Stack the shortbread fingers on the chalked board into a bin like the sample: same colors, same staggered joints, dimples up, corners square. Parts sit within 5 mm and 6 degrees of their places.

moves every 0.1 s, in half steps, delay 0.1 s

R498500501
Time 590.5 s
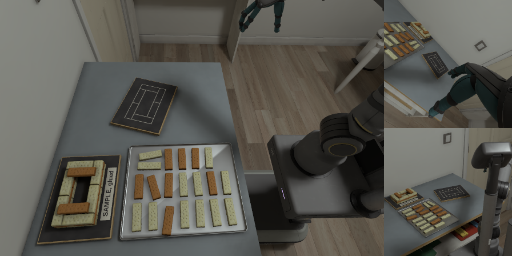C557 R552581388500600500400500497081t513490603i518589604m503590605e622558332

B501496500
B503487501
B506474502
B508461503
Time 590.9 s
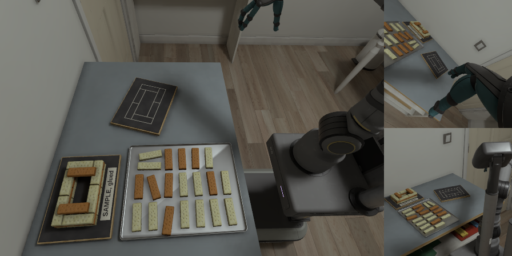C557 R551581391500600501400500497081t513490603i518589604m503590605e621558334

B510450504
B512443504
B513439504
B514438505
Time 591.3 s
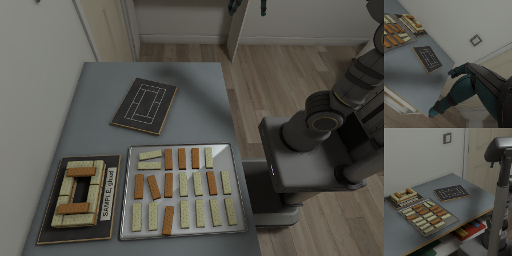C557 R546581412500600500400500496081t513490603i518589604m503590605e617558353

B513440505
B512446504
B510454503
B507465503
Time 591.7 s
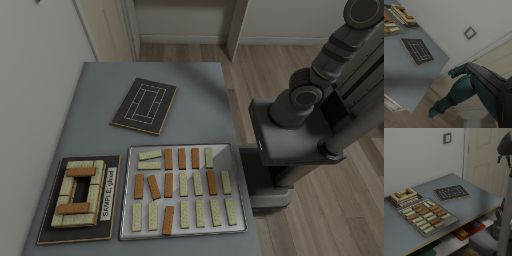C557 R538581436500600500400500495081t513490603i518589604m503590605e610558378

B504477502
hold
hold
hold
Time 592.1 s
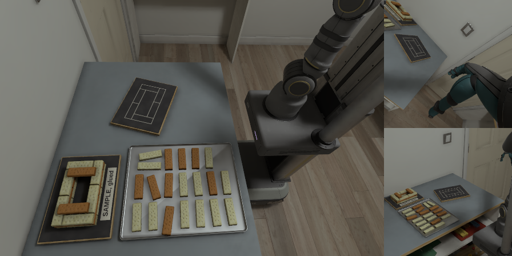C557 R536581444500600500400500494081t513490603i518589604m503590605e607558389

hold
hold
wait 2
Rm500499500
Ri498500500m500487500
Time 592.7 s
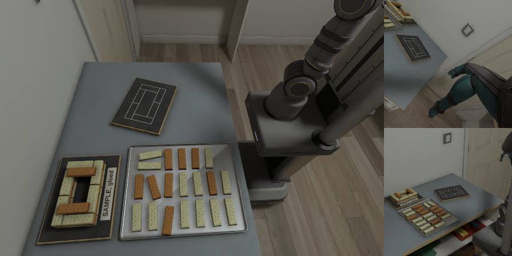C557 R536581443500600500400500494081t513490603i518589604m503590605e608558389

Ri497500500m500460488
Ri496500500m501454471
Ri497500500m502465461
Rm502485469
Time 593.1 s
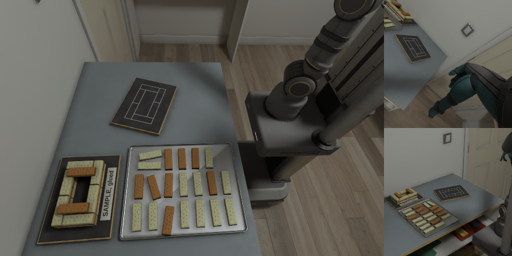C557 R536581443500600500400500494065t513490603i514589604m504545586e608558389

Ri499500500
hold
hold
R489504490t500505501i500495501
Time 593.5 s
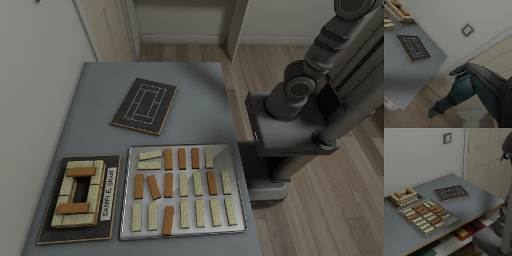C557 R536581443500600500400500494061t513490603i513589604m505537563e608558389

R476510476501500497500t500511501i500489501
R460518457500500496500t500513501i500489501
R445526437499500494500t500512500i500488500
R432536419500500491500t500511500i500487500
